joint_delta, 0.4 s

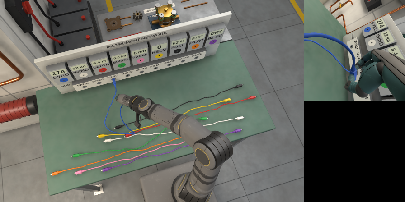R joints 47 18 65 123 61 1 -105, 502 155 136, 35 -5 -94, 64 74 20, 4, tips 15 27 91, 15 48 92, 5 38 52. Torso joints 580. Base. Camera 71 149 1181, 35 -10 -93, -29 -96 -1

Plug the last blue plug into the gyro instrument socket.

R376694550382464403415496t502515492i503487492m500500500 B500500500
